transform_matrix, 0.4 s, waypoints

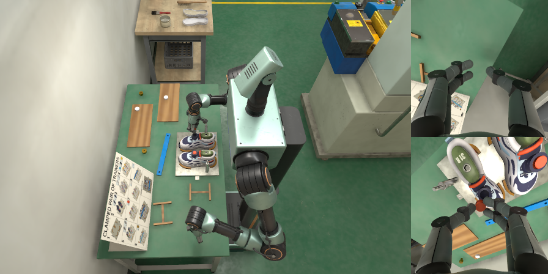R 275 -287 1029, 0 0 -100, 50 87 0, 13, tips 0 -15 145, 12 15 147, -12 14 146. L 267 296 1021, 0 0 -100, -33 94 0, 23, tips 0 20 145, 12 -19 146, -12 -19 147. Base. Camera 257 611 2323, -3 -54 -84, -100 2 2
right matrix: -0.867 0.499 -0.001 0.275 0.499 0.867 0.001 -0.287 0.002 0.000 -1.000 1.029; gripper: 0.013; thumb: 0.000 -0.015 0.145; index: 0.012 0.015 0.147; middle: -0.012 0.014 0.146
left matrix: -0.943 -0.334 -0.001 0.267 -0.334 0.943 0.001 0.296 0.000 0.001 -1.000 1.021; gripper: 0.023; thumb: 0.000 0.020 0.145; index: 0.012 -0.019 0.146; middle: -0.012 -0.019 0.147
base: 0.000 0.000 0.000

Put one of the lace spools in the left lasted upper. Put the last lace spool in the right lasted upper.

right matrix: -0.867 0.498 -0.001 0.273 0.498 0.867 0.002 -0.276 0.002 0.002 -1.000 1.031; gripper: 0.000; thumb: 0.000 -0.012 0.144; index: 0.012 0.013 0.146; middle: -0.012 0.011 0.145
left matrix: -0.941 -0.339 0.002 0.267 -0.339 0.941 -0.001 0.296 -0.002 -0.002 -1.000 1.021; gripper: 0.024; thumb: 0.000 0.021 0.145; middle: -0.012 -0.019 0.146
base: 0.000 0.001 0.000
